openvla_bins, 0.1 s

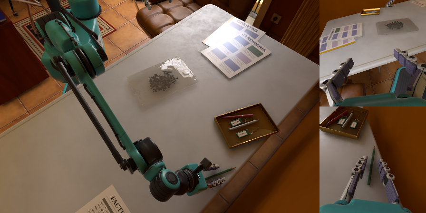R 201 237 748, 73 9 67, 34 80 -49, 34. L 7 -510 1073, 43 90 7, -84 43 -34, 116. Camera 1529, 0 -52 -86

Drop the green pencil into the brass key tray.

127 129 129 128 128 128 76 128 128 128 128 128 128 255
